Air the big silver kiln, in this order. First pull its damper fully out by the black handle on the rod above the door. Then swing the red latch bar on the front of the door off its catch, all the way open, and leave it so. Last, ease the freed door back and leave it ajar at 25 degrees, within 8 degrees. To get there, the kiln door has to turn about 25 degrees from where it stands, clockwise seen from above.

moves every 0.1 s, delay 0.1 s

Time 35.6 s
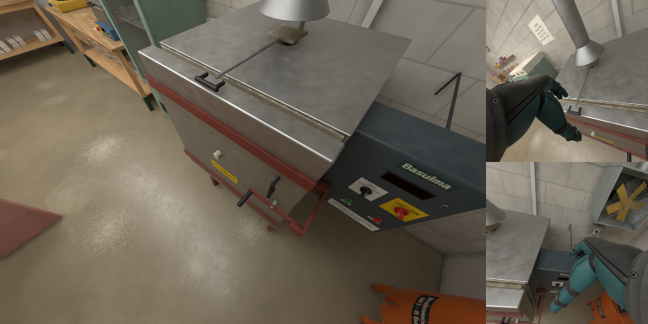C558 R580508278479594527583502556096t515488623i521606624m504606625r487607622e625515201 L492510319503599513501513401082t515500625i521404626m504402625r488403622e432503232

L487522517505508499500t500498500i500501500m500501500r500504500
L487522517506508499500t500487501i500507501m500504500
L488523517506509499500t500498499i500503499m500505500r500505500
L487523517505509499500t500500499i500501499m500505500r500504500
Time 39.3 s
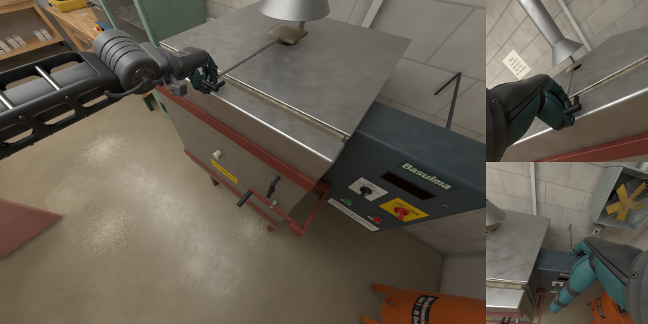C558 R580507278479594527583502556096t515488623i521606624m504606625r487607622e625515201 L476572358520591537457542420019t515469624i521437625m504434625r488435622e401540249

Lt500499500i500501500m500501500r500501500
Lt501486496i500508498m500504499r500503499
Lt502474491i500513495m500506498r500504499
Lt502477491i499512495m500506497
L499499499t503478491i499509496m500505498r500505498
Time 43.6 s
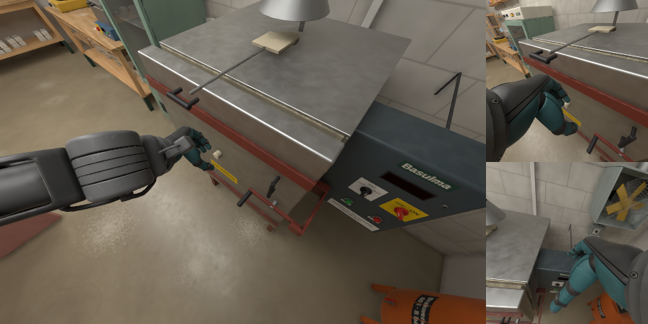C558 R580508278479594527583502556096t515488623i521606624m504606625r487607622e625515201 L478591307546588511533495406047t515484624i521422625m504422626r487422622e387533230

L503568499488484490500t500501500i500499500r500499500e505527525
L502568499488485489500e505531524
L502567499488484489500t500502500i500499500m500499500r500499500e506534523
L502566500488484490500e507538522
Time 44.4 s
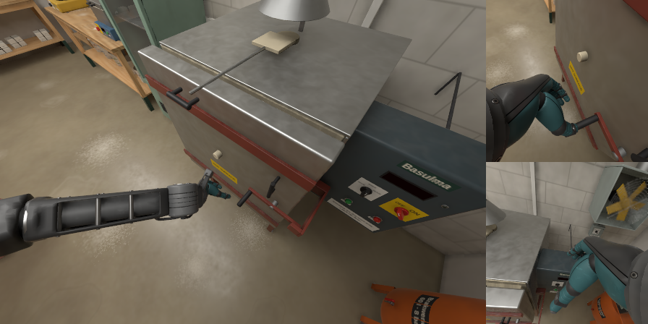C558 R580507278479594527583502556096t515488623i521606624m504606625r487607622e625515201 L482648306566575508562451439051t514486624i521420625m504420626r487420622e393561250

L526540503498496498500
L523527503
L515517502500500500500e516510510
L507508501
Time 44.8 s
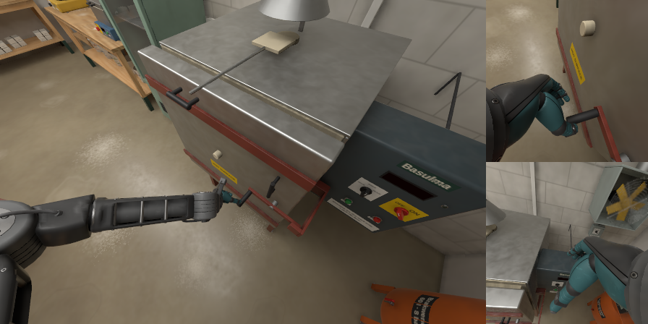C558 R580507278480594527583502556096t515488623i521606624m504606625r487607622e625515201 L492666307569572509564446446051t514486624i521420625m504420626r487420622e402575257

hold
L500500500
hold
hold
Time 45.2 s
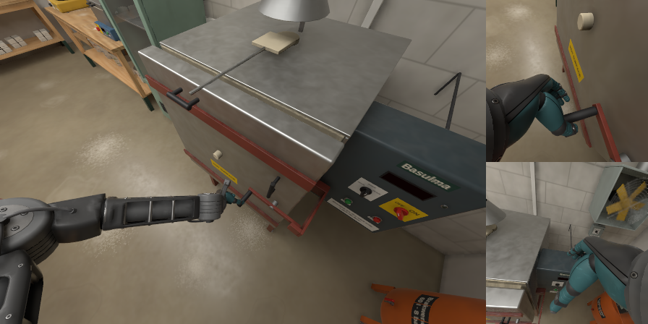C558 R580508278479594527583502556096t515488623i521606624m504606625r487607622e625515201 L493669307569572509564446446051t514486624i521420625m504420626r487420622e404576259

hold
L505505501t501499500i500501500r500501500
L512512502m500501500r500503500
L519519503t501494500i500503500m501502500
L523523503t500495500i500505500m500505500r500504500
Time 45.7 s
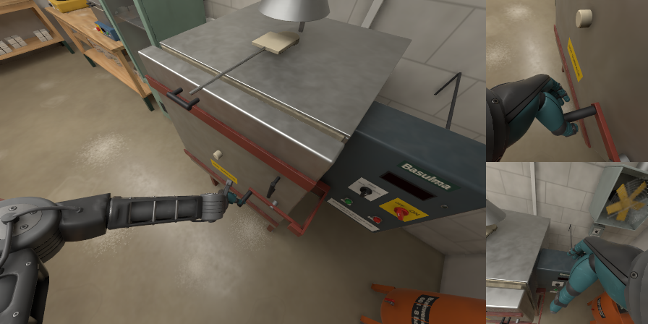C558 R580508278479594527583502556096t515488623i521606624m504606625r487607622e625515201 L496671308569572509564446445050t515486624i521421625m504420626r487421622e407578260

L521523503t500491499i500505499m500503499
L517520504t500497500i500504500m500505500r500505500
L513518504t500495500i500503500m500502500
L513517504t501488498i500508499m500505499r500505500e513519501
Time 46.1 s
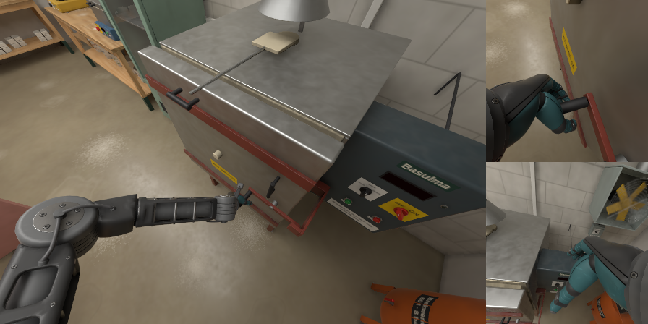C558 R580508278479594527583502556096t515488623i521606624m504606625r487607622e625515201 L505680309569572509564445445037t515478624i521426625m504425625r487425622e416586263

L512517503t500499500i500501500m500501500r500503500e509525497
L510517503499499499500t500493498i500505499m500504499r500503500e507526495
L507518501497499497500t499504501i500500501m500503501e504520495
L506520498496500494500t500498500i500502500m500501500r500503500
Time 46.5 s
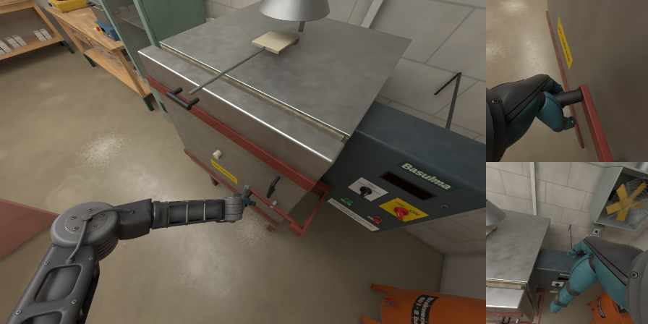C558 R580507278479594527583502556096t515488623i521606624m504606625r487607622e625515201 L510688310569572508564445446028t516472623i521431625m504429625r487430622e420595263

L508525493493500491500t501489498i500505499m500502500
L512529489491500489500t501484496i500508498m500502499
L516530486491500489500t502479493i500511497m500505498r500501500
L519528484491500489500t501486494
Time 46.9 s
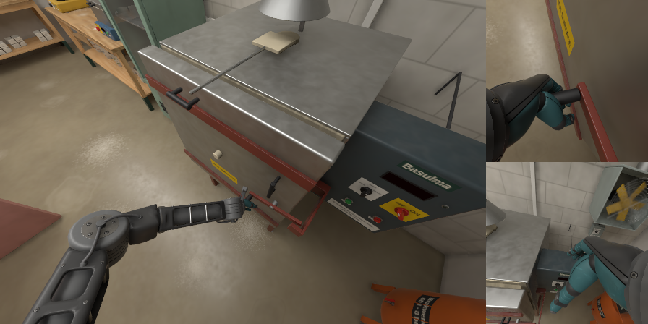C558 R580507278479594527583502556096t515488623i521606624m504606625r487607622e625515201 L514698308577563502556432452014t516463622i521437624m504432625r487433622e422603260

L522524482491500489500t500491497i500507498m500506499r500505500
L523520481491500489500t499500501i500502500m500503500r500505500
L522515482492500491500t498522507i500493503m500499502r500500499
L518510485494500493500t498526507r500498500
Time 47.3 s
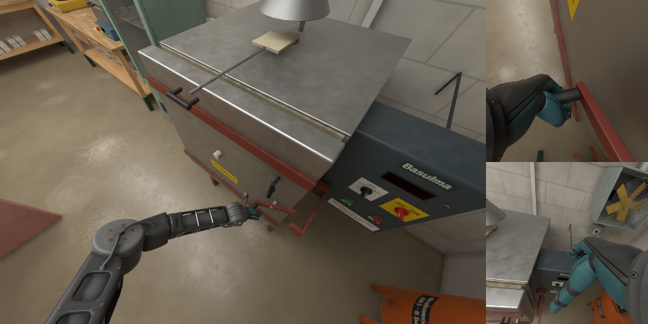C558 R580507278479594527583502556096t515488623i521606624m504606625r487607622e625515201 L523708300587549493544418462000t517453618i521442623m504438623r487437622e427612257

L514506488496500494500t498525505
L512503491496499496500t499514502r500499500
L511502491497499496500t500498500
L511501491497500496500t501491499
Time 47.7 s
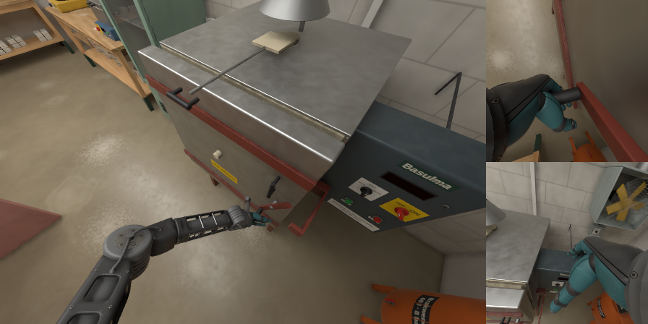C558 R580507278479594527583502556096t515488623i521606624m504606625r487607622e625515201 L529710294591541490536412469031t514481626i521436625m504435625r487435622e430616255

L511501492497500497500
L510501493498499498500t500495499
L507500495499499499500
hold
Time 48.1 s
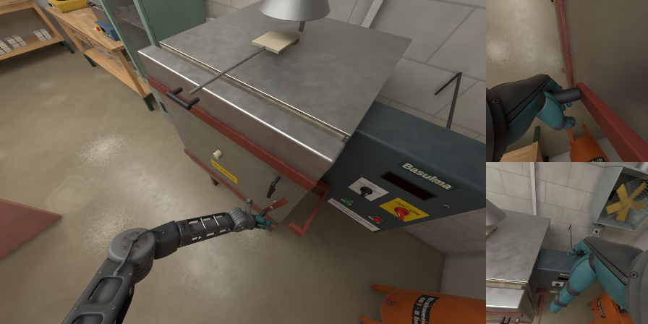C558 R580507278479594527583502556096t515488623i521606624m504606625r487607622e625515201 L533711291593535489531409473022t515473625i521436625m504435625r487435621e432619253

Lt500499500
hold
L501499499t500502500i500498500m500498500r500498500
L497497500t500502500
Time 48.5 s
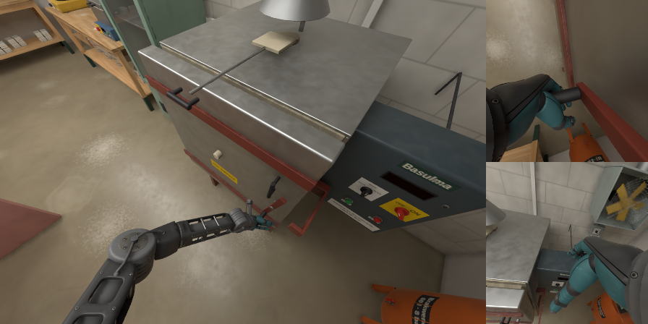C558 R580507278479594527583502556096t515488623i521606624m504606625r487607622e625515201 L533711291593535488531409473021t515471625i521435625m504435625r487435621e432619253

L491494501t500504500i500495500m500495500r500496500
L485492503
L481491504501500501500t500505500i500495500m500495500r500495500
L481490503501500501500e484487503
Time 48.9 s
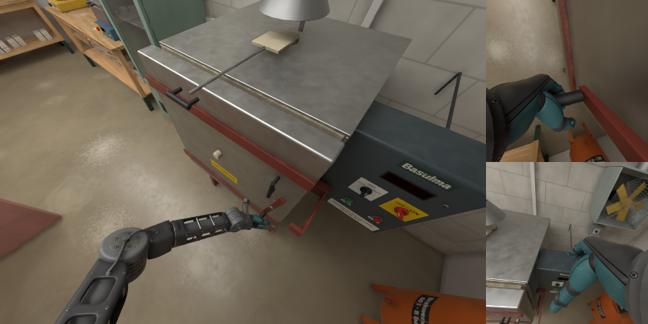C558 R580507278479594527583502556096t515488623i521606624m504606625r487607622e625515201 L529708291593535489531409473030t515475625i521430625m504430625r487430621e428617254

L480490502t500505500i500496500m500496500r500495500
L473488504i500497500m500497500
L466484504501500500500t500505500i500495500m500495500r500495500
L463476503506501497500
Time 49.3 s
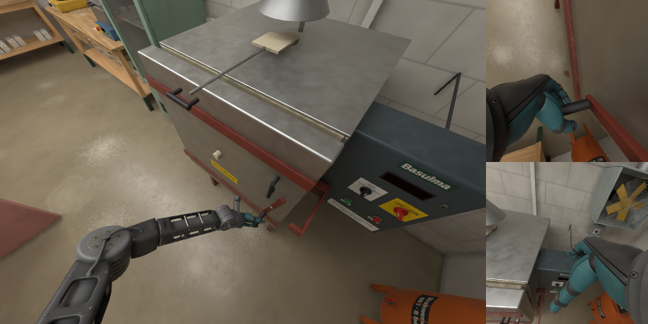C558 R580508278479594527583502556096t515488623i521606624m504606625r487607622e625515201 L518703293593536489532409473040t515481625i521426625m504426625r487425621e419612254

L466470501512502493500
L475466497519502489500
L486462495525502486500
L493461493528502484500
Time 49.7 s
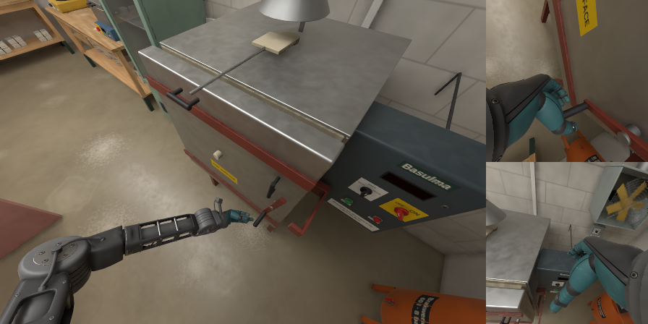C558 R580508278479594527583502556096t515488623i521606624m504606625r487607622e625515201 L506689293596527494521415452046t515483625i521423625m504422625r487422621e401607247

L494462493529502483500
L493463494529503484500
L493463495528503484500
L493463495528502484500e494513473
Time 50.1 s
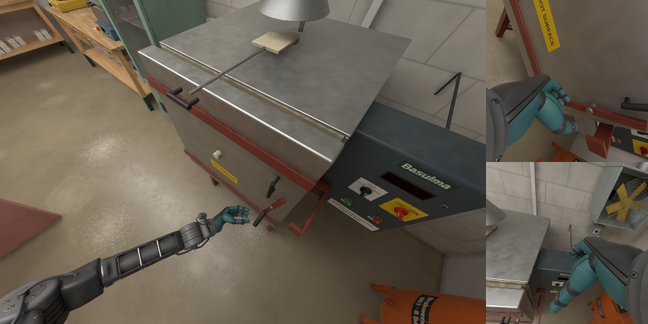C558 R580508278479594527583502556096t515488623i521606624m504606625r487607622e625515201 L503672290600506497501440420046t515484625i521423625m504422625r487422621e390616227

L494463495529502483500t500501500i500499500m500499500r500499500e497509483
L494463496529502483500e501507491
L496463497527500484500e504509492
L501465501522491489500
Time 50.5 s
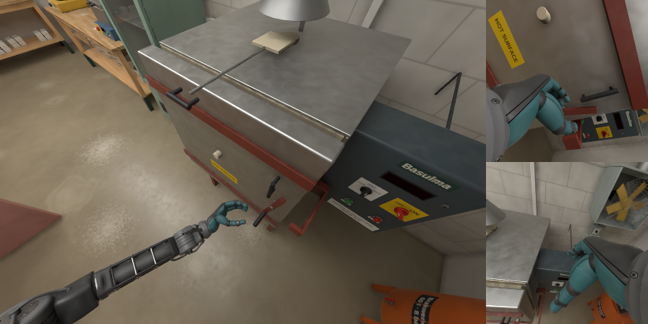C558 R580507278479594527583502556096t515488623i521606624m504606625r487607622e625515201 L500655288598485491488479403047t515484625i521422625m504422625r487421621e388619219

L507469505517480493500i500501500m500501500r500501500
L511476507509475497500e529543454
L512484509502474500500e539543452
L515486512500475501500t500499500i500501500m500501500e558546449
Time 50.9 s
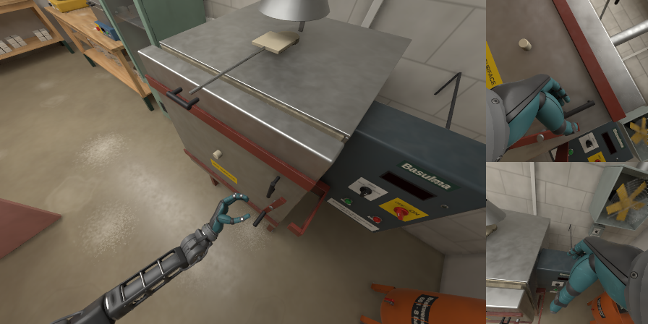C558 R580508278479594527583502556096t515488623i521606624m504606625r487607622e625515201 L503642291596478514515501401047t515484625i521423625m504422625r487422621e395632205

L522487514499477501500e582546446
L524489514499482500500t501496500i500502500r500501500e585534458
L520493512499490500500t500499500i500501500e560517480
L514497509499497500500e532507495
